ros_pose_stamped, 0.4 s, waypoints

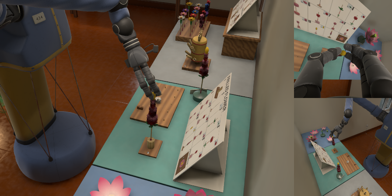R 854 -284 299, 58 -23 -78, 24 -87 43, 7, tips 0 -16 177, 15 11 177, -15 16 178. Camera 1182 -1127 981, -31 72 -62, 92 40 1
pose: {position: {x: 0.8537, y: -0.2839, z: 0.2990}, orientation: {x: 0.927, y: 0.181, z: 0.276, w: 0.178}}
gripper: {position: 0.0068}
thumb: {thumb_x: 0.0000, thumb_y: -0.0158, thumb_z: 0.1766}
index: {index_x: 0.0152, index_y: 0.0109, index_z: 0.1765}
middle: {middle_x: -0.0152, middle_y: 0.0161, middle_z: 0.1781}

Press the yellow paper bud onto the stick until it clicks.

pose: {position: {x: 0.8536, y: -0.2839, z: 0.2952}, orientation: {x: 0.929, y: 0.180, z: 0.276, w: 0.172}}
gripper: {position: 0.0000}
thumb: {thumb_x: 0.0000, thumb_y: -0.0123, thumb_z: 0.1753}
index: {index_x: 0.0152, index_y: 0.0106, index_z: 0.1764}
middle: {middle_x: -0.0152, middle_y: 0.0104, middle_z: 0.1763}
